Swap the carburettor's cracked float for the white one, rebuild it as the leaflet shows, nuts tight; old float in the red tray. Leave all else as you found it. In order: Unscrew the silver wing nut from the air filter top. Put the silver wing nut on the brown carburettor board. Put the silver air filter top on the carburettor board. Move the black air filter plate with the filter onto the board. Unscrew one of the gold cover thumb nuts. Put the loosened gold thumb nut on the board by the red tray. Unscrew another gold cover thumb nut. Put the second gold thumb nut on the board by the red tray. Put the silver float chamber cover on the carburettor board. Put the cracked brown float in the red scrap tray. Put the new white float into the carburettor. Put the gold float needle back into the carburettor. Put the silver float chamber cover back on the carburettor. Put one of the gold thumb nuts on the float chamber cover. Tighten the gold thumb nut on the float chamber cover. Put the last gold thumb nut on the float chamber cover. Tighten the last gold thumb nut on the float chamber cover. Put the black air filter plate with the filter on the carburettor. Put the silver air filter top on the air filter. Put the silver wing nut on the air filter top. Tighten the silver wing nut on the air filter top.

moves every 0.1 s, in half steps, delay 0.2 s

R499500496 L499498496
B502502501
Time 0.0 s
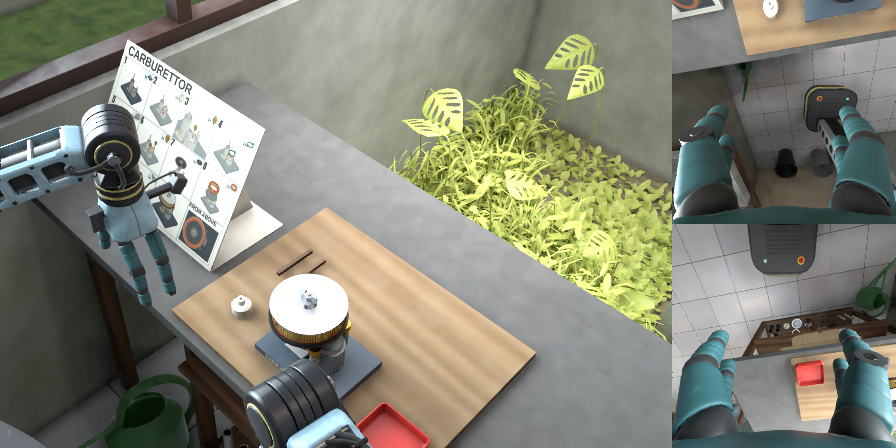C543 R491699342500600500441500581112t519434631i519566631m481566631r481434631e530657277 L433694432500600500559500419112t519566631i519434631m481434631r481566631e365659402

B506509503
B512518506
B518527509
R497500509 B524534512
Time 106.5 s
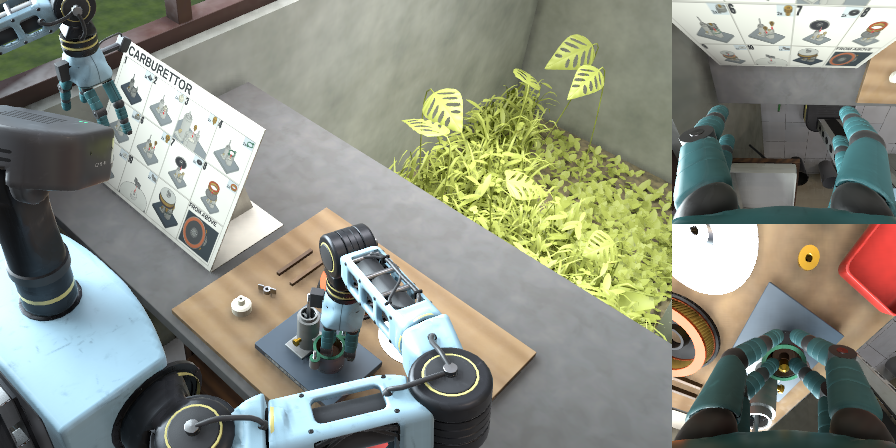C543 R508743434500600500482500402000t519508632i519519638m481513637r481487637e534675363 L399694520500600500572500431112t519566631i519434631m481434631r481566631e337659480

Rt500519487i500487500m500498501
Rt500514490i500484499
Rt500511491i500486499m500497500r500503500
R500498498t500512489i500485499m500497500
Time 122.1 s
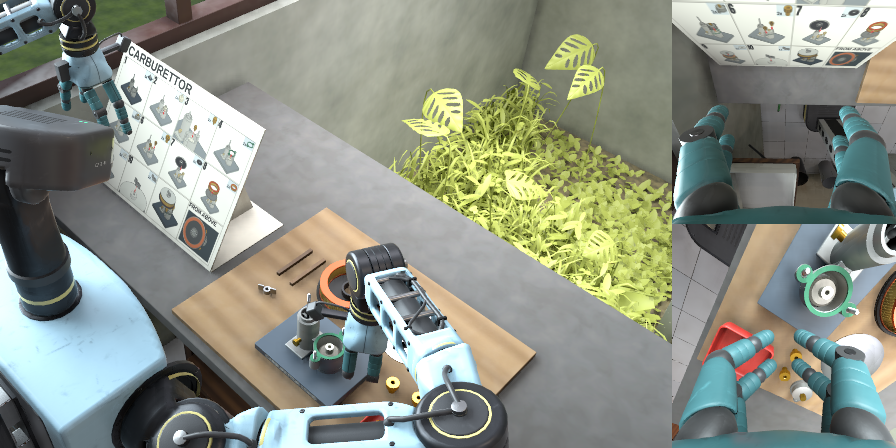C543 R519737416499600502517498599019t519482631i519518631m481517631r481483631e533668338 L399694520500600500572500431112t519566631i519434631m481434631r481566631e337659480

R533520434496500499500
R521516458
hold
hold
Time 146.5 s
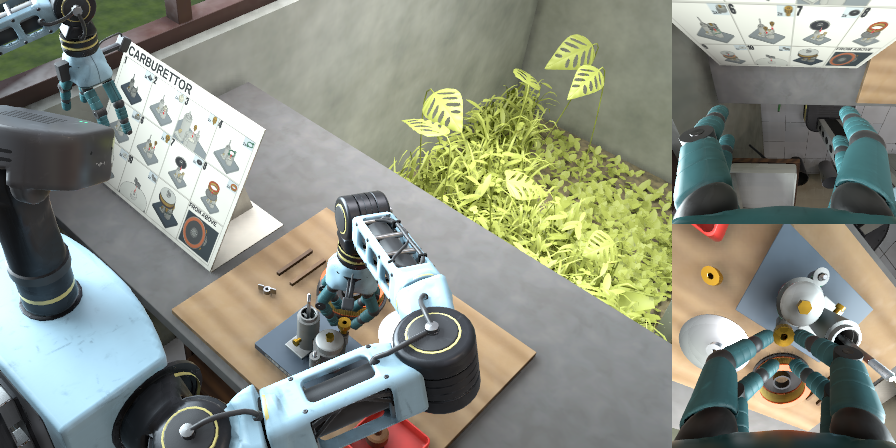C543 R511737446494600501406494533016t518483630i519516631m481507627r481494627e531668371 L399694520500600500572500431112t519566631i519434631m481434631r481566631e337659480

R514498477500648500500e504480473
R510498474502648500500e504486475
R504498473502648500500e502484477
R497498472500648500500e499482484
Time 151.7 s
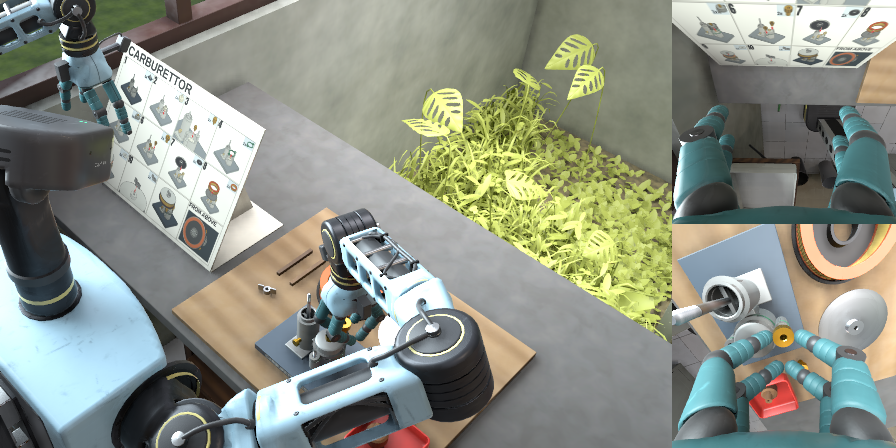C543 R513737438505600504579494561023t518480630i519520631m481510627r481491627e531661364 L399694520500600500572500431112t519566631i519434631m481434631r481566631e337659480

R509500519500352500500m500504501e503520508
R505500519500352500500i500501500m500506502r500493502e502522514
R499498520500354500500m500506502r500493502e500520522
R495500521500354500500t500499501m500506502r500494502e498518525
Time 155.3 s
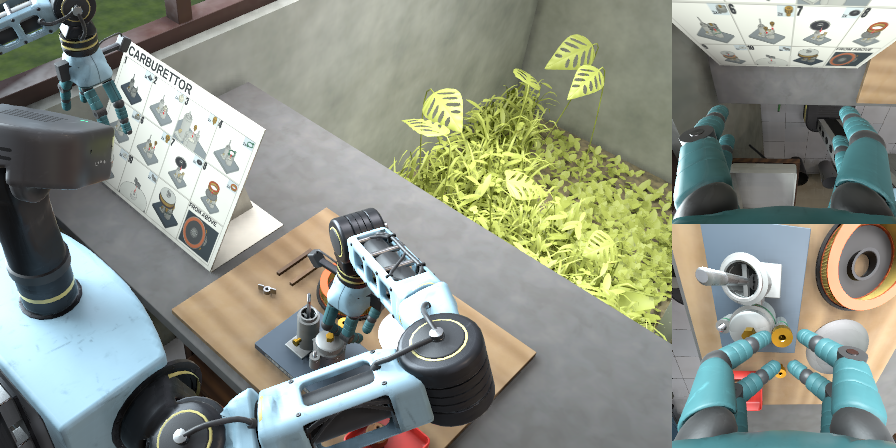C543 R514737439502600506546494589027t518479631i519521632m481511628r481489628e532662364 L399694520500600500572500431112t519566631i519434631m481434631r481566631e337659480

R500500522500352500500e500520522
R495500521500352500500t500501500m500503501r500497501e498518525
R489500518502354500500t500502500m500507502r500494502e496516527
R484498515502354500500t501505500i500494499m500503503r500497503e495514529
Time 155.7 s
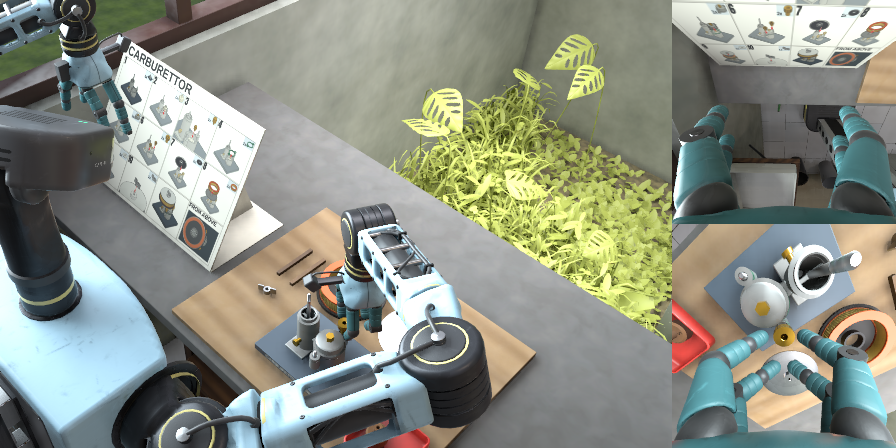C543 R514737444496600504449495586028t518477631i519521632m481513628r481487628e532666367 L399694520500600500572500431112t519566631i519434631m481434631r481566631e337659480

R480500512500354500500t501505500e494514527
R483498507500372500500t500505500i500494500e494512525
R487500504500414500500t500503500i500499500m500501501r500499501
R498500498502478500500t500504498i500493497m500495498r500505498
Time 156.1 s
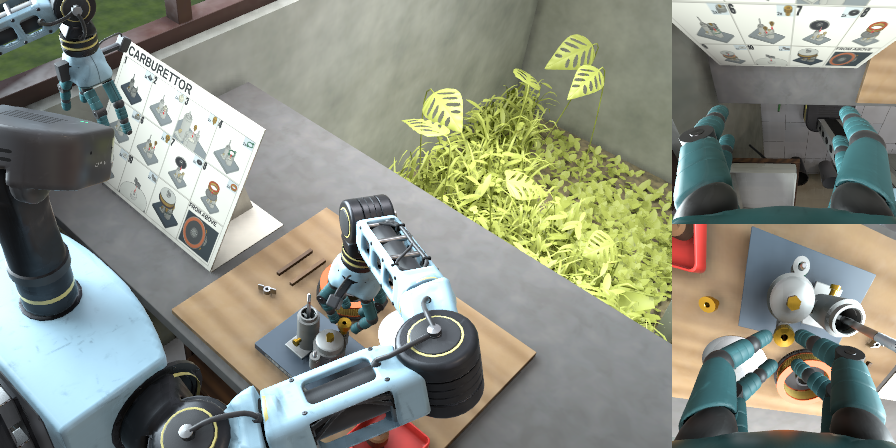C543 R511737446494600500402494521019t519482631i519518632m481515631r481485631e531668372 L399694520500600500572500431112t519566631i519434631m481434631r481566631e337659480

R509500494502552500500t500508497i500485494m500488495r500512495
R516500489502608500500t500511495i500480491m500483492r500517492e505492481
R520498484500636500500m500487494e504486477
R517498481500646500500t500512496i500480492m500490496r500510496e504482475
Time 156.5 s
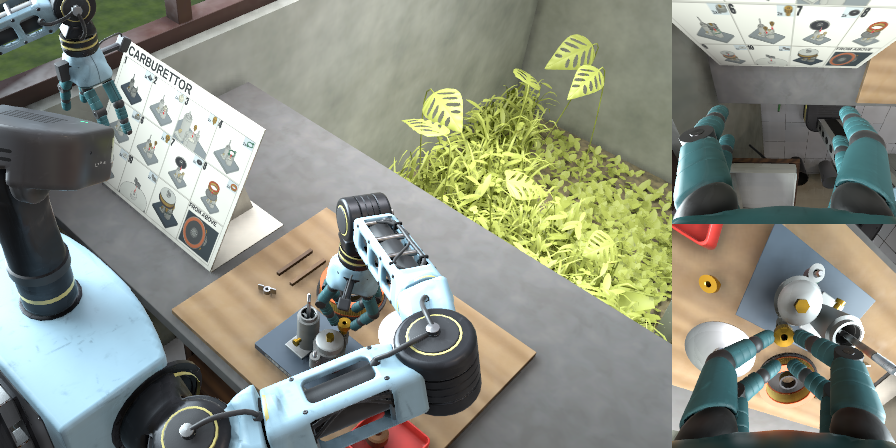C543 R512737446494600502409494541016t518484630i519516631m481506627r481494627e531668371 L399694520500600500572500431112t519566631i519434631m481434631r481566631e337659480

R512498478500646500500t500511496e504486475
R508498474500648500500m500491496e502482477
R504498473500648500500r500509496e501482480
R497498472500648500500e499482484
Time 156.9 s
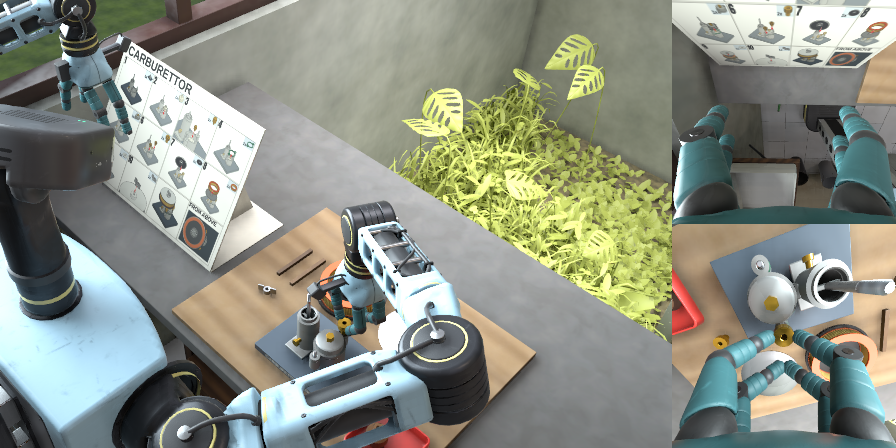C543 R514737442499600506484494599016t518484630i519516631m481506627r481494627e532665366 L399694520500600500572500431112t519566631i519434631m481434631r481566631e337659480

R492498475502646500500e496480490
R488498478502646500500e495480497
R483500481502648500500e493480505
R483500485500628502500t500506498i500488496m500495498r500505498e493484509
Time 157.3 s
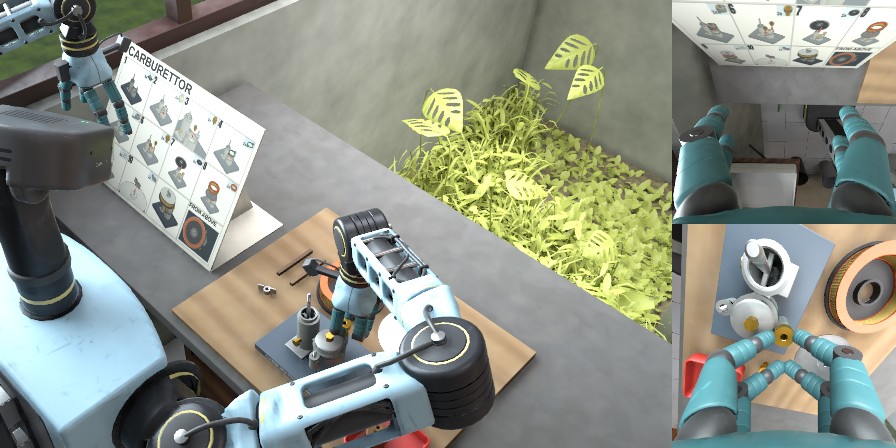C543 R514737439503600506558494581016t518484630i519516631m481506627r481494627e531662364 L399694520500600500572500431112t519566631i519434631m481434631r481566631e337659480

R488500492500586502500t500501500i500499500m500499500r500501500
R497500496500522500500t500498500i500502500m500502500r500498500
R509500503500448500500t500496500i500504500m500504500r500496500
R515500508500394500500t500496500i500504500m500504500r500496500
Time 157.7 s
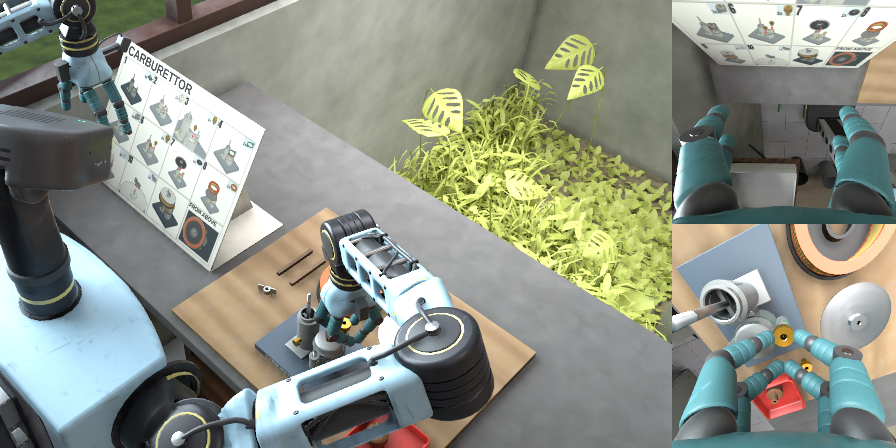C543 R511737437505600503591494540019t518482630i519518632m481508628r481493628e531659365 L399694520500600500572500431112t519566631i519434631m481434631r481566631e337659480

R518500511500364500500e505516495
R515500516500354500500t500497500r500498500
R509500519500352500500t500497500i500501499
R503500520500352500500e501520518
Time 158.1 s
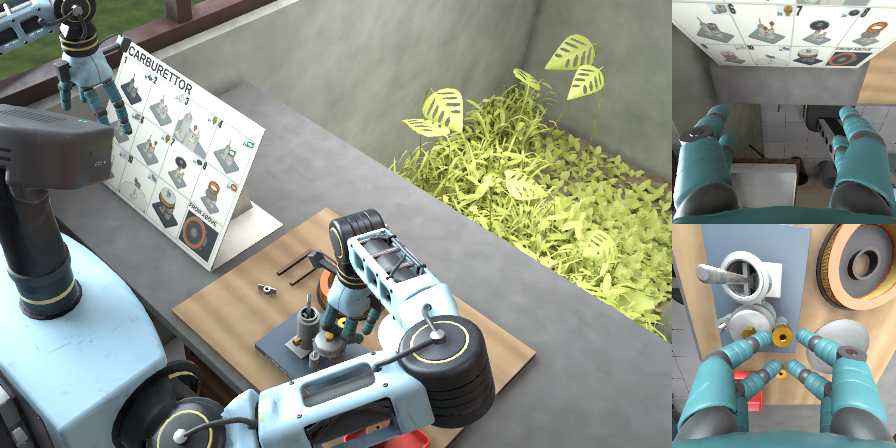C543 R514737439502600506546494589025t518479630i519521632m481511628r481489628e532662364 L399694520500600500572500431112t519566631i519434631m481434631r481566631e337659480

R499500520500352500500m500502500r500498500e499518520
R495498521502352500500t500501500m500506501r500494501e498518525
R489498518502354500500t500501501m500508502r500492502e496516527
R485498517500354500500t500503501i500496500m500502503r500498503e495514529
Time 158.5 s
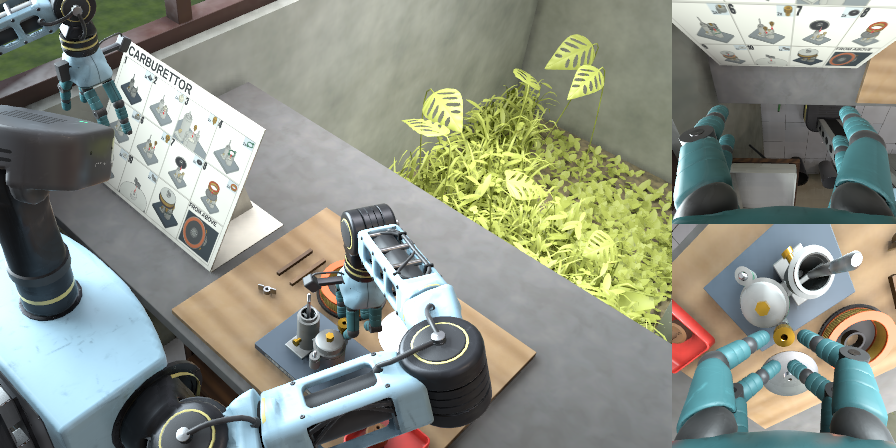C543 R514737443497600505459494591027t518478630i519522631m481513628r481487628e532666367 L399694520500600500572500431112t519566631i519434631m481434631r481566631e337659480

R480500512500354500500r500500502e493514532
R481500507500372500500t500504500e494512525
R486500502502414500500t500505500i500496500r500502500
R498498498502476500500t501500500i500500501m500499500r500501500
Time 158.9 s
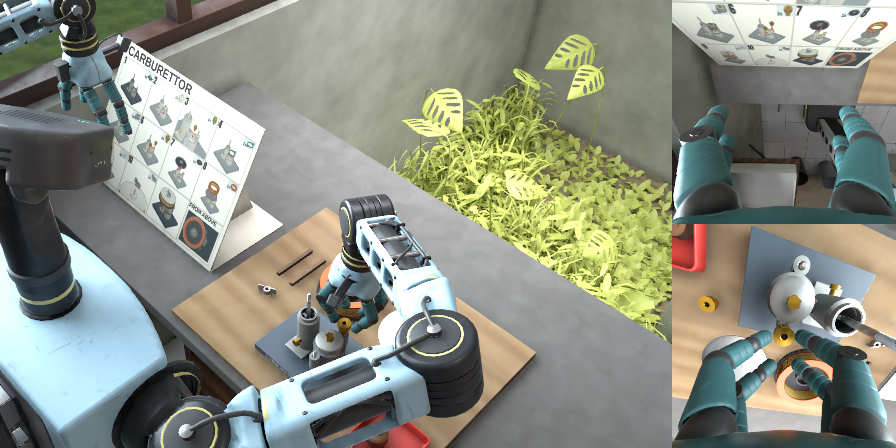C543 R511737446494600500402494521020t518482631i519518631m481515631r481484631e531668372 L399694520500600500572500431112t519566631i519434631m481434631r481566631e337659480

R509498494502552500500t500503499i500493498m500492497r500507498
R516500489500608500500t500508497i500486495m500485494r500514495e503490483
R520500484500638500500t500512495i500481492m500482491r500517492e504486477
R517498481500646500500m500487494e504484475
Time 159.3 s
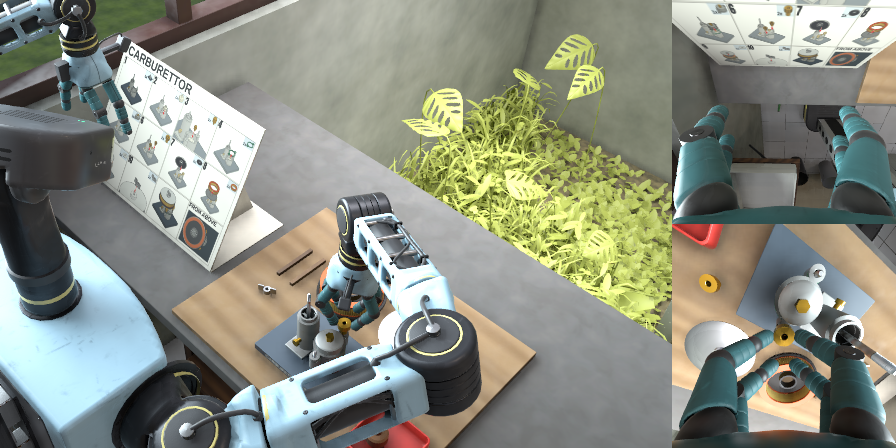C543 R512737445494600502414494550017t518483630i519517631m481506628r481493628e531668371 L399694520500600500572500431112t519566631i519434631m481434631r481566631e337659480

R512498478500646500500t500512496i500481492m500489495r500511495e504484475
R508498474500648500500e502484477
R504498473500648500500e501482480
R498500474500648500500e499482484
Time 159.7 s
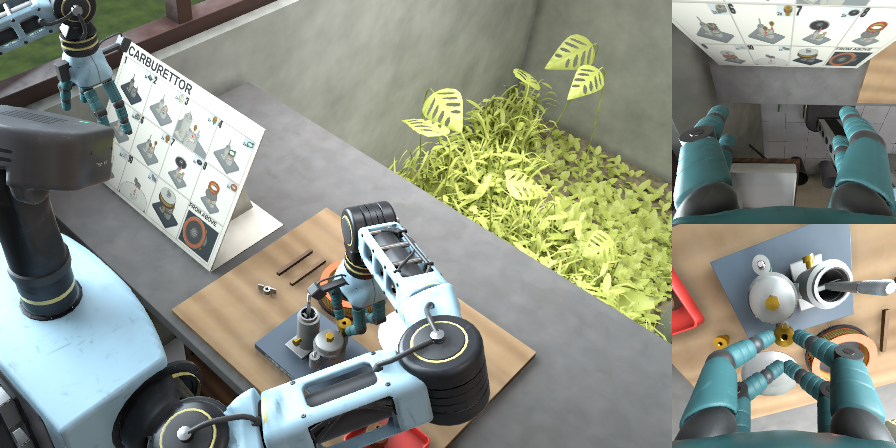C543 R514737443498600505473494596016t518484630i519516631m481505628r481494628e532665366 L399694520500600500572500431112t519566631i519434631m481434631r481566631e337659480

R492498475502646500500e496480490
R488500478502646500500e495480497
R483500481500648500500e493480505
R484500487500628500500t500506498i500489496m500494497r500506497e493484509
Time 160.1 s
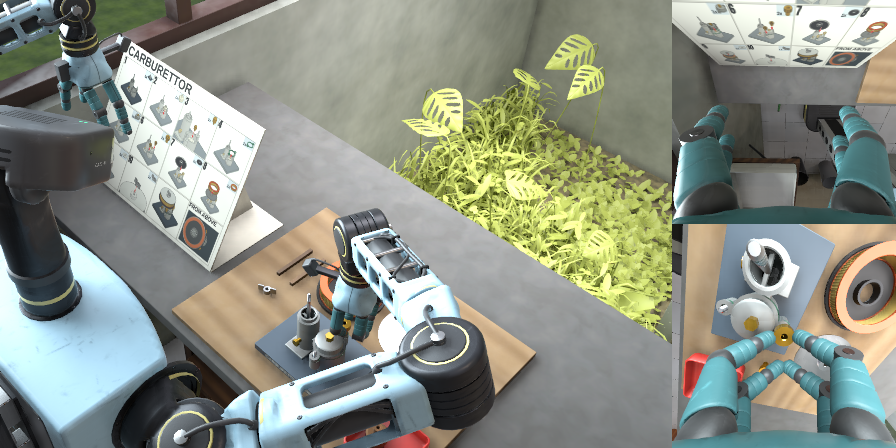C543 R514737438503600506558494582016t518484630i519516631m481505628r481494628e531661364 L399694520500600500572500431112t519566631i519434631m481434631r481566631e337659480

R488500492500588500500t500501500i500499500m500499500r500501500e495490509
R493500495500546500500t500498500i500502500m500502500r500498500e499498504
Rt500496500i500504500m500504500r500496500
Rt500494500i500505500m500510501r500491501
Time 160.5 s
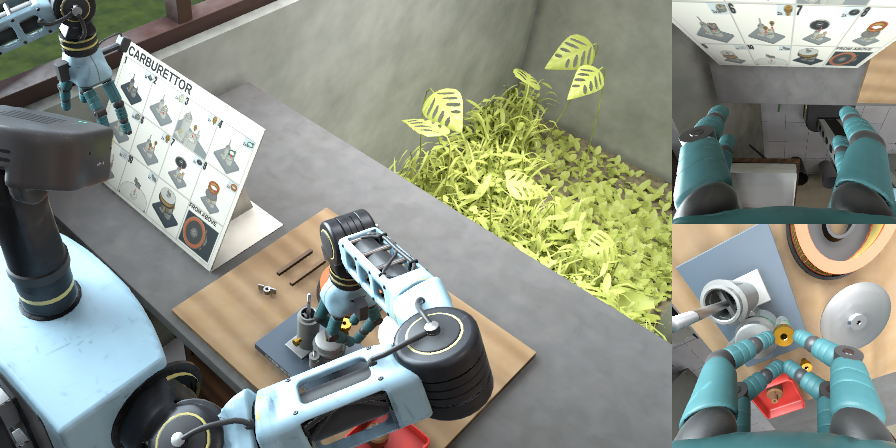C543 R511737437506600503594494533019t518483630i519518631m481507628r481492629e531659365 L399694520500600500572500431112t519566631i519434631m481434631r481566631e337659480

Rt501493501i500505500m500512502r500489502
Rt501493501i500502500m500511502r500490502
Rt501494501m500507502
R504500499500478500500t501495501m500505501r500496501
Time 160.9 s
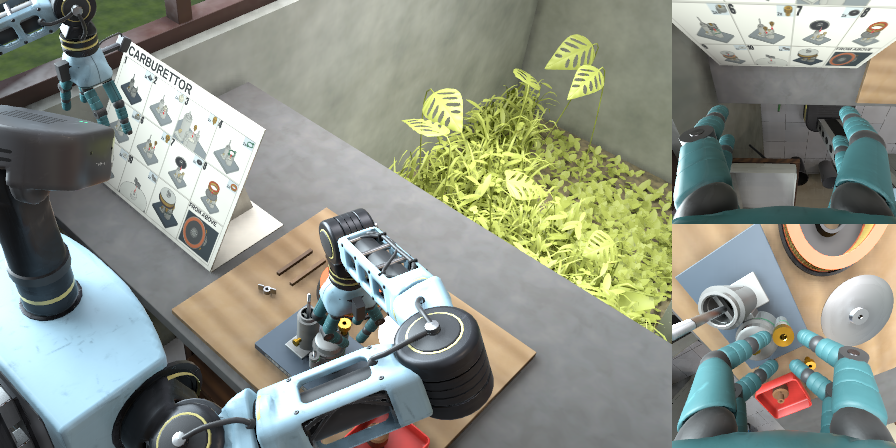C543 R511737437505600503594494532028t518478630i519522631m481517630r481483630e531660365 L399694520500600500572500431112t519566631i519434631m481434631r481566631e337659480

R511502502500432500500t501496501e503508495
R517502507500386500500e507514491
R518502511500360500500r500499500e507518495
R516502511500352500500r500499500e506520499
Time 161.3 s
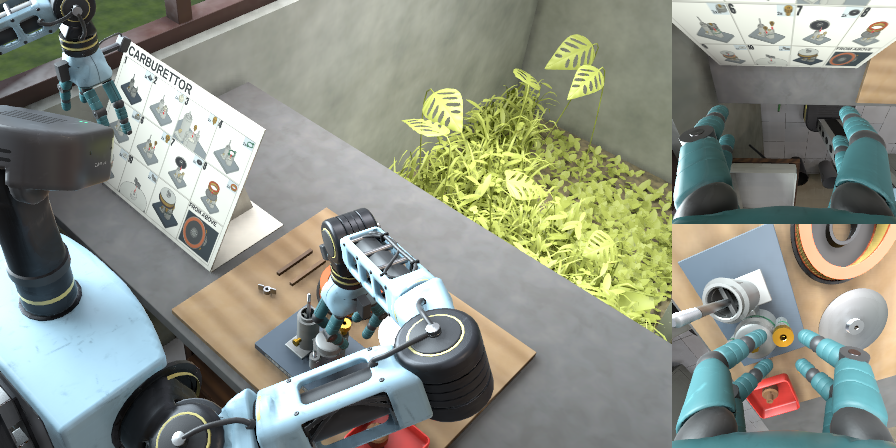C543 R513737439504600505573494569029t520477631i519522631m481522631r481479631e531660365 L398694521500600500572500431112t519566631i519434631m481434631r481566631e337659480

R512502512500350500500e503518508
R505502515500350500500t499495501
R497502521500350498500
R494502523500352498500t499499500e498518525
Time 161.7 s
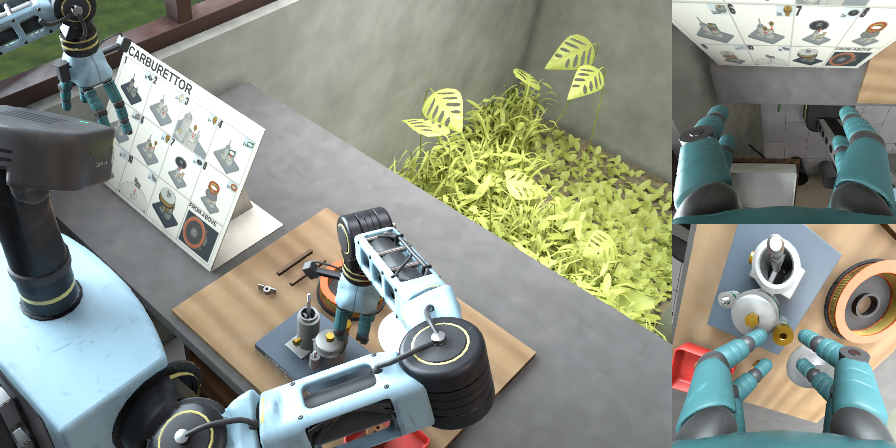C543 R515737441498600505492494600033t519473631i519522631m481522631r481478631e532664365 L399694520500600500572500431112t519566631i519434631m481434631r481566631e337659480

R489500520502354500500t499504500e496516527
R485498517502354500500t500512500i500495500m500495500r500505500e495514529
R480498512500352500500t500512500e494514527
R483498507500372500500t500506499i500495500e494512525
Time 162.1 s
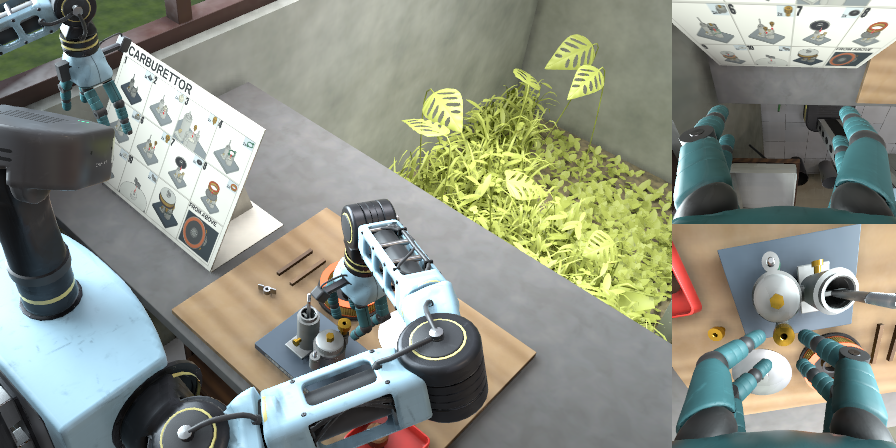C543 R512737445495600503418494556024t518480632i519520631m481520631r481480631e531667370 L399694520500600500572500431112t519566631i519434631m481434631r481566631e337659480

R486500502500414500500i500495500m500496500r500504500
R498500498500478500500t500506498i500493498m500494498r500506498
R509498494502552500500t500510496i500487494m500488495r500512495
R516498489502608500500t500514495i500482492m500483493r500517493e505492481
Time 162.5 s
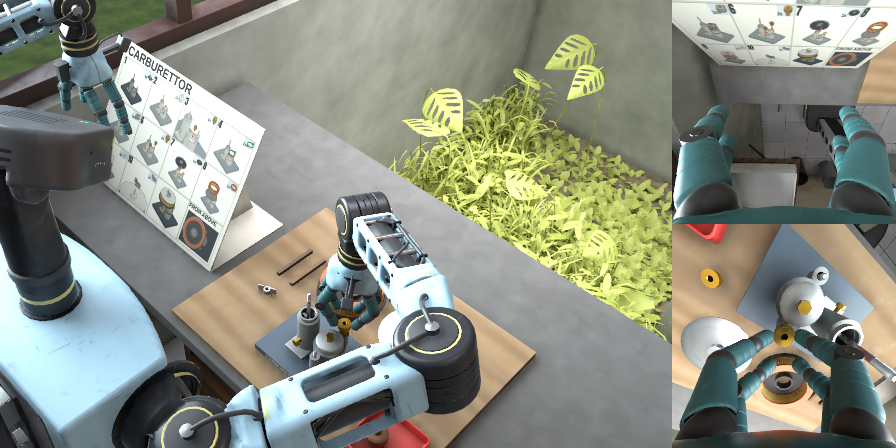C543 R511737446494600500402494517017t518484631i519517631m481514630r481486630e531668373 L399694520500600500572500431112t519566631i519434631m481434631r481566631e337659480

R520498484502638500500i500482492m500487494r500513494e504486477
R517498481500646500500t500513495i500481492e504482475
R512500478500646502500m500493497e504486475
R508498474500648502500e502482477
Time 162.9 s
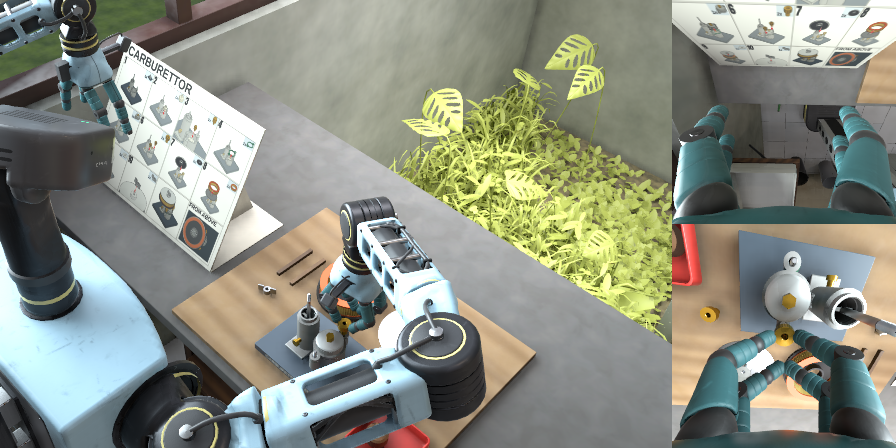C543 R513737444496600504434494575015t518485630i519517631m481506627r481494627e532667369 L399694520500600500572500431112t519566631i519434631m481434631r481566631e337659480

R502498473500648500500e501482480
R498498474500648500500e498480486
R492498477500646500500e497482492
R486498478502648500500e494478499
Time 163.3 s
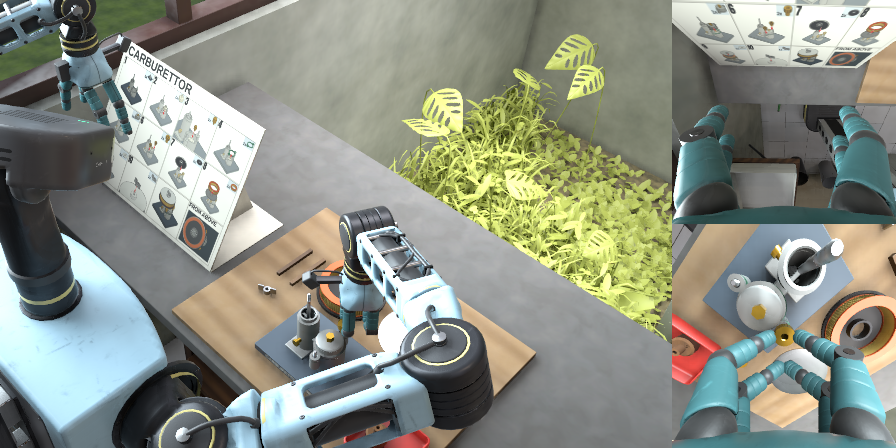C543 R514737440501600506528494596015t518485630i519517631m481506627r481494627e532663365 L399694520500600500572500431112t519566631i519434631m481434631r481566631e337659480

R483500483502648500500e493480505
R484500487502628500500t500507498i500489496m500496498r500504498e493486509
R488500492500586500500t500501500i500499500m500499500r500501500e495490509
R498500498500524500500t500498500i500502500m500502500r500498500e499498504
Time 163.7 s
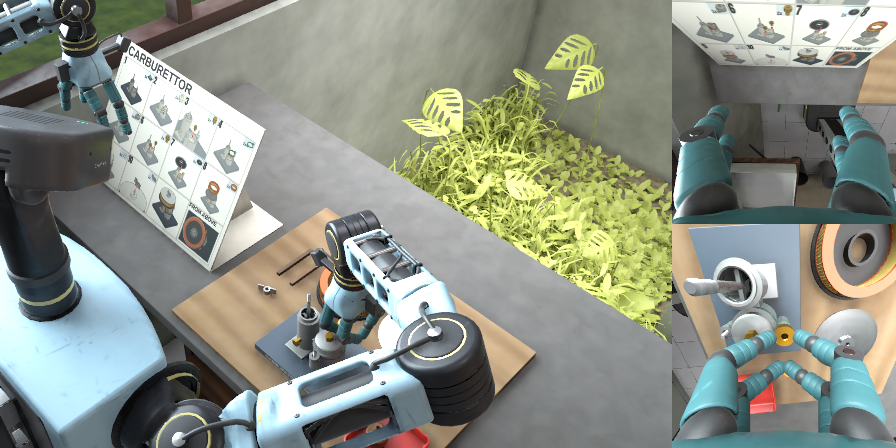C543 R512737437505600504586494551016t518485630i519517631m481506627r481494627e531660365 L399694520500600500572500431112t519566631i519434631m481434631r481566631e337659480

R509500503500450500500t500496500i500504500m500504500r500496500
R516500509500392500500t500495500i500504500m500505500r500496500
R518500511500362500500t500497500i500502500e507520495
R515500516500354500500t500498500m500502500r500498500e505518503
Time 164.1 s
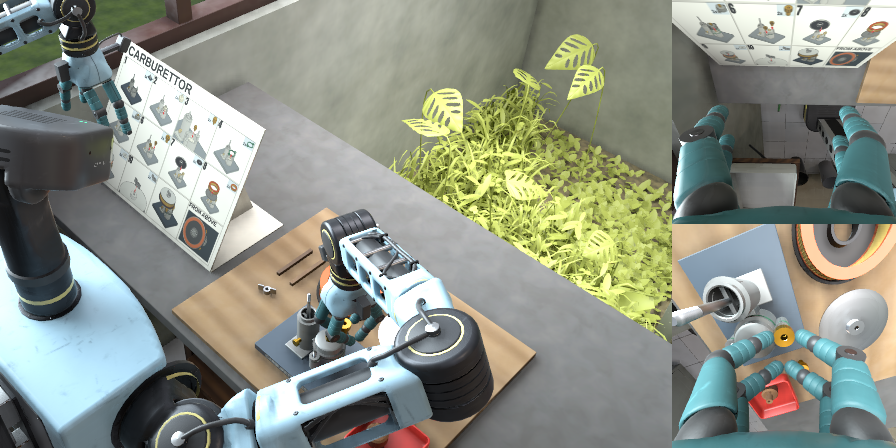C543 R513737438504600505572494569024t518481630i519521631m481510627r481490627e531661364 L399694520500600500572500431112t519566631i519434631m481434631r481566631e337659480

R511500516500354500500t500498500e502516510
R505500519500354500500e501518516
R500500522500352500500e499518520
R493500521500352500500m500503501r500497501e498520527
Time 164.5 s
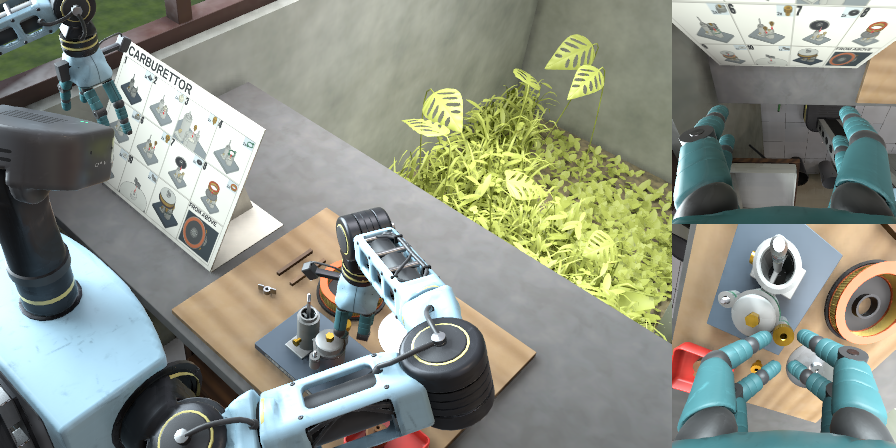C543 R515737442498600506492494600026t518479630i519521631m481511627r481489627e532664365 L399694520500600500572500431112t519566631i519434631m481434631r481566631e337659480

R489500520500352500500m500506502r500494502e496516527
R484500515500352500500t501503501i500495500m500503504r500497504e496516525
R480500512502352500500e494514527
R481498507502372500500t501504501i500495500
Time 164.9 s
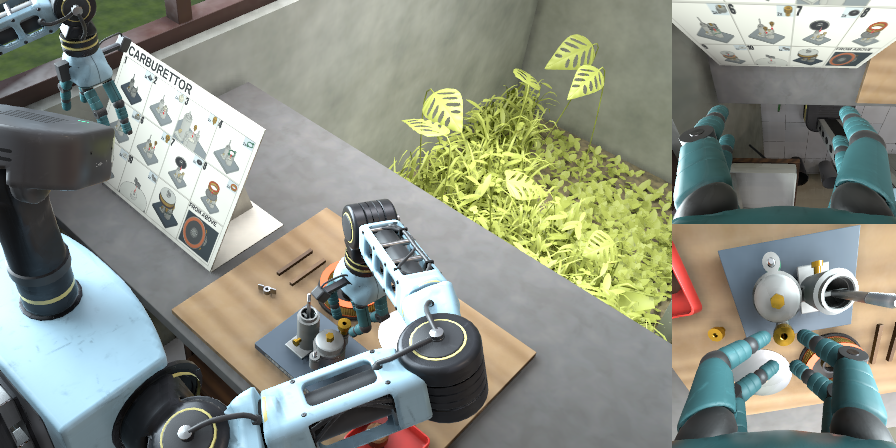C543 R513737445495600503424494565025t518479630i519521631m481515629r481485629e531667370 L399694520500600500572500431112t519566631i519434631m481434631r481566631e337659480

R486498502500414500500t500505500i500496500
R498498498500478500500t500504499i500493498m500494498r500506498
R509500494500552500500t500508496i500485494m500487494r500513494
R516500489502608500500t500511495i500480491m500483492r500517492e503488483
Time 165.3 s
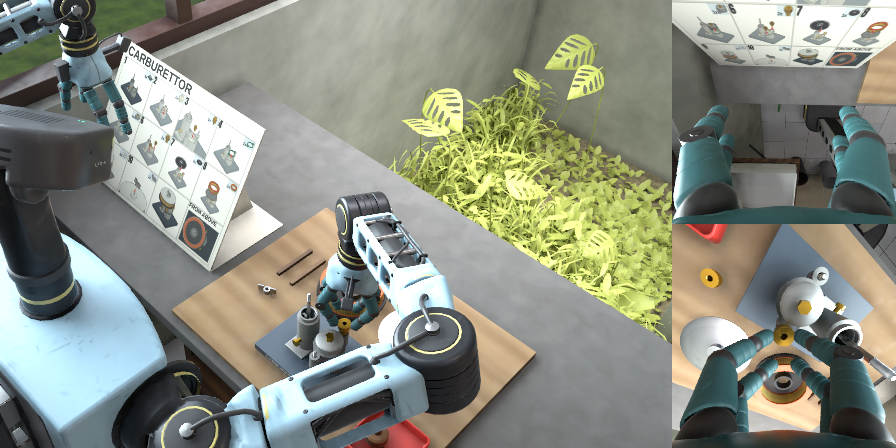C543 R511737446494600500402494516018t519483631i519517632m481513630r481488630e531669373 L399694520500600500572500431112t519566631i519434631m481434631r481566631e337659480

R520500484502638500500
R517498481502646500500t500512495i500479491m500489495r500511495
R514498475500648500500e504486475
R510498474500648500500e501480480
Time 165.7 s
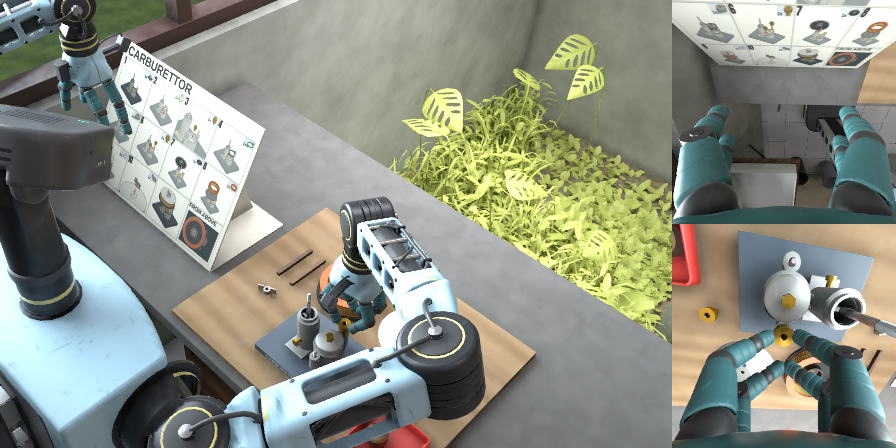C543 R513737444496600504434494575016t519484630i519516631m481506627r481494627e532667369 L399694520500600500572500431112t519566631i519434631m481434631r481566631e337659480

R504498473500648500500t500512496e499478482
R498498474500646500500e498480486
R492498475500646502500e497482492
R486500478500648502500e496482499
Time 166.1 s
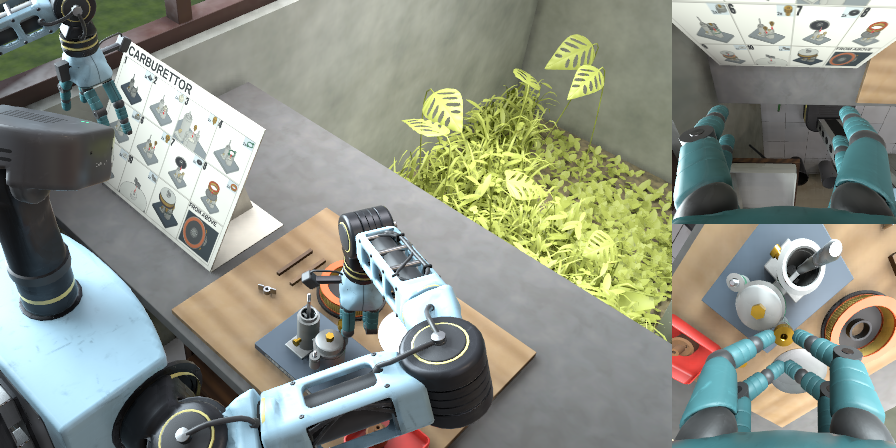C543 R515737440501600506517494598016t518484630i519516631m481506628r481494628e532663365 L399694520500600500572500431112t519566631i519434631m481434631r481566631e337659480

R481500481502648500500e493482507
R480500487500628500500t500506498i500489496m500494498r500506498e492484512
R485500494500586500500t500501500i500499500m500499500r500501500
R491500497500546500500t500498500i500502500m500502500r500498500
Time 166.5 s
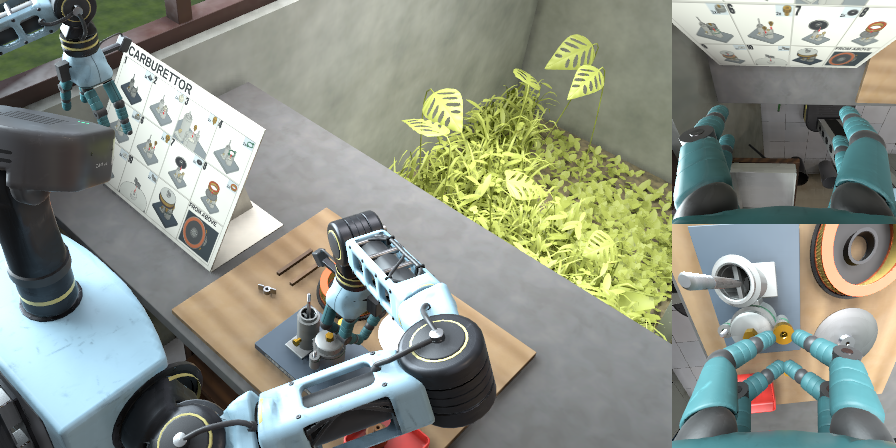C543 R512737437505600504586494551015t518484630i519516631m481506628r481494628e531660365 L399694520500600500572500431112t519566631i519434631m481434631r481566631e337659480

Rt501496500i500504500m500504500r500496500
Rt501494500i500505500m500509501r500491501
Rt501493501m500511502r500489502
Rt501493501m500510502r500490502
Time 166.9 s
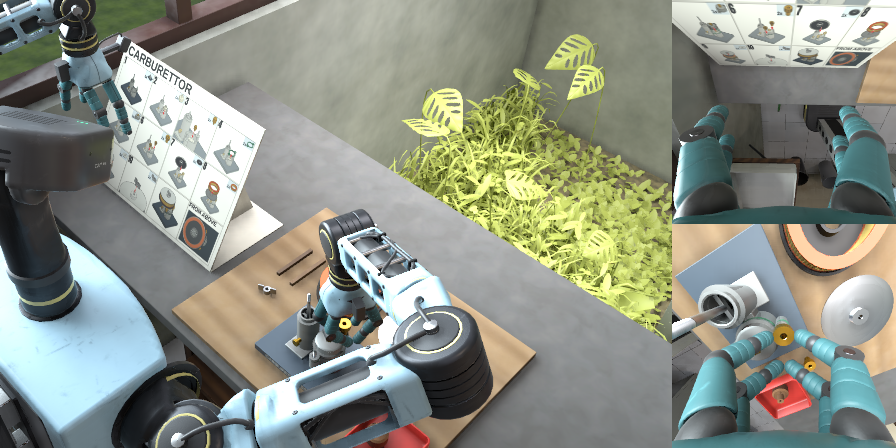C543 R511737437506600503594494532023t518481630i519520631m481510629r481490628e530659365 L399694520500600500572500431112t519566631i519434631m481434631r481566631e337659480

Rm500507502r500493502
R502502500500482500500t500495501m500505501r500495501
R509502503500444500500
R513502504500408500500t500496501
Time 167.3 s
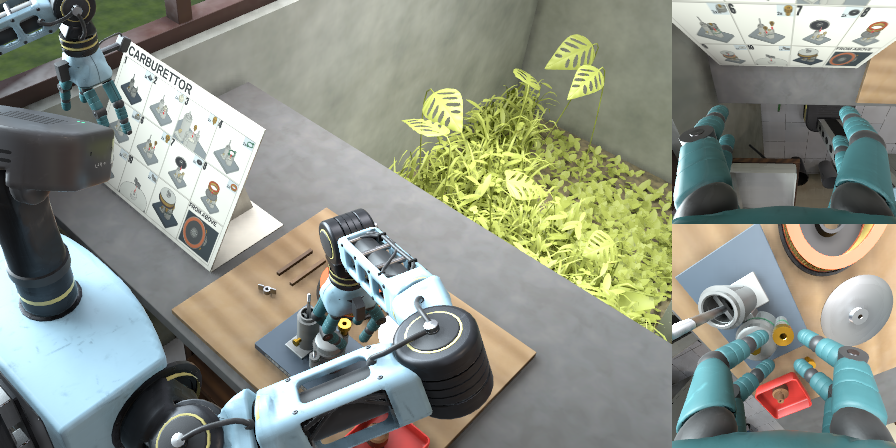C543 R511737437505600503594494534030t519476630i519522632m481520631r481480631e530659365 L399694520500600500572500431112t519566631i519434631m481434631r481566631e337659480

R515502508500386500500e507518495
R515502506500378500500e504512499
R513502506500376498500
R508502509500378498500t499502501i500494499m500495500r500504500
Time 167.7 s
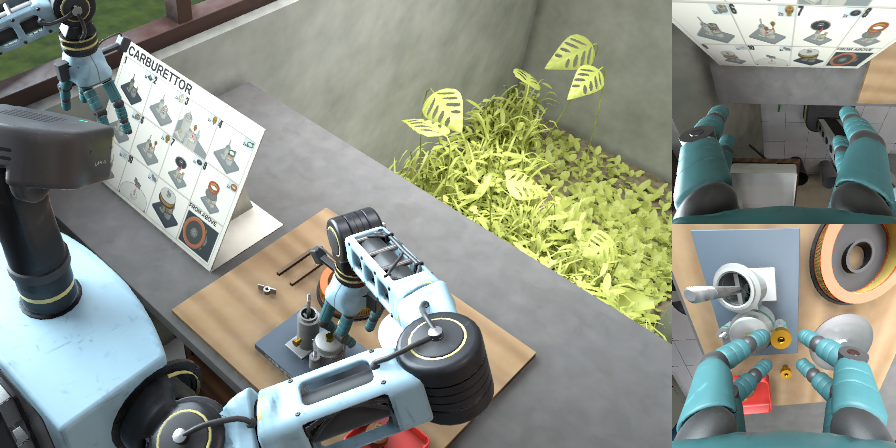C543 R514737439502600506558494581028t519478630i519522632m481522631r481478631e532662364 L399694521500600500572500431112t519566631i519434631m481434631r481566631e337659480

R503502516500378498500t500507500
R501502516500394500500i500494500r500504500
R500502512500426500500t500505500i500498500m500496500r500504500
R500500500500478500500t500501500m500499500r500501500e499498504
